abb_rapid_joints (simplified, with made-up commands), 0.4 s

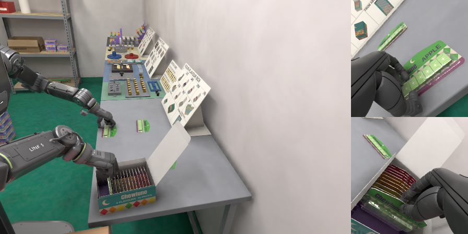R joints 88 44 -111 120 29 -59 85, 511 -102 106, 14 4 -99, 96 23 14, 0, tips 13 33 104, 21 41 105, 5 42 105, -8 36 47, -18 35 43. L joints -22 53 -1 123 23 -60 42, 396 347 -2, 0 0 -100, -99 -16 0, 12, tips 14 -22 90, 14 -57 91, 6 -37 62, -8 -34 55, -18 -33 50. Torso joints 744. Base. Camera 666 -661 643, 8 87 -49, 100 -5 6
T_ROB_R: MoveAbsJ [88.0,44.4,-110.7,119.7,29.2,-58.7,85.5], v10, fine, tool0;
T_ROB_R: g_MoveTo 0.0;
T_ROB_R: Set_thumb [13.0,32.8,103.9];
T_ROB_R: Set_index [21.0,41.0,104.9];
T_ROB_R: Set_middle [5.2,42.4,105.3];
T_ROB_R: Set_ring [-8.3,36.2,47.3];
T_ROB_R: Set_little [-18.2,35.0,42.9];
T_ROB_L: MoveAbsJ [-22.1,52.7,-0.9,123.2,23.3,-59.6,42.1], v10, fine, tool0;
T_ROB_L: g_MoveTo 12.1;
T_ROB_L: Set_thumb [14.1,-22.2,90.5];
T_ROB_L: Set_index [14.3,-56.8,91.0];
T_ROB_L: Set_middle [5.5,-37.0,62.2];
T_ROB_L: Set_ring [-8.0,-34.1,55.3];
T_ROB_L: Set_little [-18.2,-32.5,50.1];
Set_torso [743.7];
Set_base [0.0,0.0,0.0];

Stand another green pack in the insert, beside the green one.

T_ROB_R: MoveAbsJ [85.3,43.3,-111.0,118.0,26.3,-58.9,86.7], v50, fine, tool0;
T_ROB_R: g_MoveTo 0.1;
T_ROB_R: Set_thumb [15.7,47.8,97.9];
T_ROB_R: Set_index [17.7,33.1,101.3];
T_ROB_R: Set_middle [4.5,35.2,101.6];
T_ROB_R: Set_ring [-8.4,35.6,47.0];
T_ROB_R: Set_little [-17.7,34.3,43.5];
T_ROB_L: MoveAbsJ [-22.1,52.7,-1.0,123.0,23.3,-59.6,42.0], v10, fine, tool0;
T_ROB_L: g_MoveTo 12.7;
T_ROB_L: Set_thumb [14.1,-19.2,90.5];
T_ROB_L: Set_index [15.7,-50.2,92.1];
T_ROB_L: Set_middle [5.5,-37.1,62.3];
T_ROB_L: Set_ring [-8.1,-34.1,55.4];
T_ROB_L: Set_little [-17.9,-32.5,49.4];
Set_base [-0.1,0.0,0.0];
